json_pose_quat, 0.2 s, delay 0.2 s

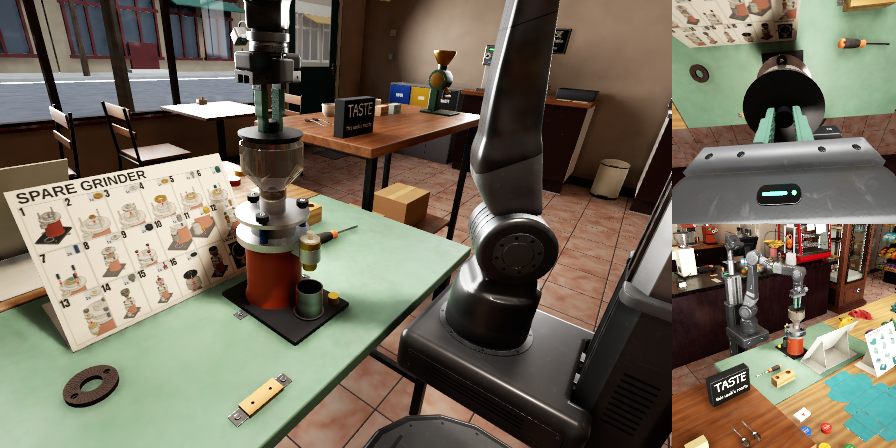R 474 154 384, 0 0 -100, 1 -100 0, 24. Base. Camera -53 606 515, 56 -71 -43, -77 -64 5
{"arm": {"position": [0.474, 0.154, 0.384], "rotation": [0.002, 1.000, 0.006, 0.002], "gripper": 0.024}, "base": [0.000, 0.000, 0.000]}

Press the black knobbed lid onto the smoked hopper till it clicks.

{"arm": {"position": [0.475, 0.152, 0.381], "rotation": [0.001, 1.000, 0.006, 0.002], "gripper": 0.000}}
